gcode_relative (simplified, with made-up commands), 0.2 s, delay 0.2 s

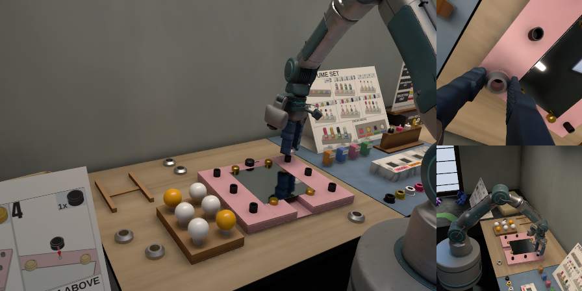R 601 -65 73, -4 10 -99, -44 89 11, 40. Base. Camera -226 569 514, 83 -40 -39, -42 -91 4

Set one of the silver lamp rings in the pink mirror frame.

G91 G1 X0.0 Y0.0 Z0.0 A0.0 B0.0 C0.0 S30.0
